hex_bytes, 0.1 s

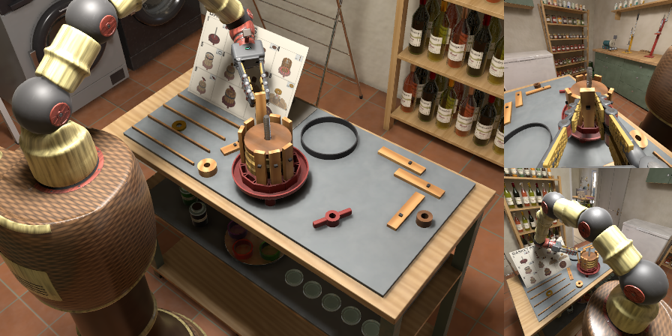R -58 1086 1372, 19 35 -92, -97 -5 -22, 29. Base. Camera 1315, -5 71 71, 100 7 0

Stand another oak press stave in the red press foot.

8017F781B80A7FC7FED9F800800800
